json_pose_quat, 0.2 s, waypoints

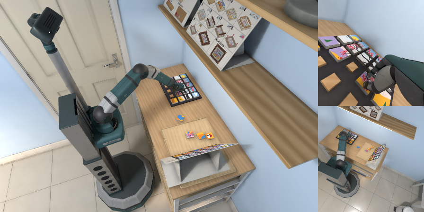R 683 272 43, -3 15 -99, 99 17 0, 7, tips 15 31 124, 16 62 125, 6 44 74. Base. Camera 178 -784 1227, 19 62 -76, 93 -35 -6
{"arm": {"position": [0.683, 0.272, 0.043], "rotation": [0.062, -0.642, -0.762, -0.049], "gripper": 0.007, "thumb": [0.015, 0.031, 0.124], "index": [0.016, 0.062, 0.125], "middle": [0.006, 0.044, 0.074]}, "base": [0.000, 0.000, 0.000]}

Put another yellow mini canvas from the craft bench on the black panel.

{"arm": {"position": [0.684, 0.272, 0.059], "rotation": [0.063, -0.645, -0.759, -0.053], "index": [0.015, 0.062, 0.125]}}
